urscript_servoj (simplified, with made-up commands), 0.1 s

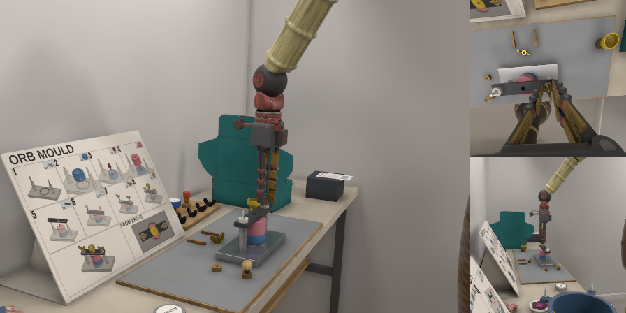R joints -8 44 27 74 0 35 161, 688 92 953, 1 0 -100, 47 -88 1, 21. Torso joints 417. Camera -196 811 1259, 80 -57 -19, -57 -82 4
servoj([-0.1396, 0.7638, 0.4679, 1.2835, -0.0077, 0.6137, 2.8032])
rq_move(214)
set_torso([0.417])

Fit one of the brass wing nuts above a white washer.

servoj([-0.1384, 0.7652, 0.4678, 1.2802, -0.0042, 0.6164, 2.3867])
rq_move(158)
